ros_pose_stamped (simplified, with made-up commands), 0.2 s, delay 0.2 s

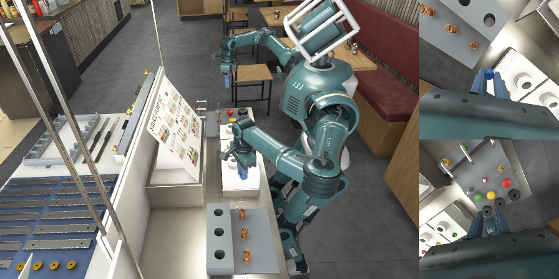R 363 -319 263, 0 0 -100, -34 -94 0, 27. L 342 262 182, 0 1 -100, 40 -92 -1, 21. Base. Camera 418 992 913, 4 -79 -61, -100 0 -6
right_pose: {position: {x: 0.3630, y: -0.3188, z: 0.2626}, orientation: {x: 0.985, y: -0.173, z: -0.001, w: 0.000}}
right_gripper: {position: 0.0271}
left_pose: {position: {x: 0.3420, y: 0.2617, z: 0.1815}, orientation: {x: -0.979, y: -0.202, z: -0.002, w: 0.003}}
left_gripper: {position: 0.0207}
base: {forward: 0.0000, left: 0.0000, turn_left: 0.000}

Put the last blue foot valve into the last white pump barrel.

right_pose: {position: {x: 0.3628, y: -0.3190, z: 0.2622}, orientation: {x: 0.985, y: -0.173, z: -0.001, w: 0.000}}
left_pose: {position: {x: 0.3619, y: 0.1797, z: 0.2145}, orientation: {x: -0.979, y: -0.202, z: -0.002, w: 0.001}}
left_gripper: {position: 0.0000}
